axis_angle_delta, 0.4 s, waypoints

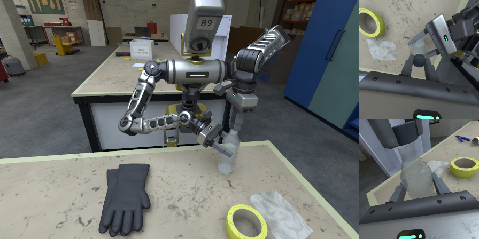R 496 53 116, 66 71 -26, 73 -68 0, 63. L 490 44 215, 0 0 -100, -100 0 0, 28. Camera 953 -222 523, -85 14 -51, 14 99 3

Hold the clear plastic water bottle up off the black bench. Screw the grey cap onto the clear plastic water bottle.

right position: 0.1 0.0 -0.1; rotation: -0.91 0.23 -0.35 0.2; gripper: 5.8
left position: 0.0 0.2 -0.9; rotation: 0.00 1.00 -0.04 0.4; gripper: 1.9
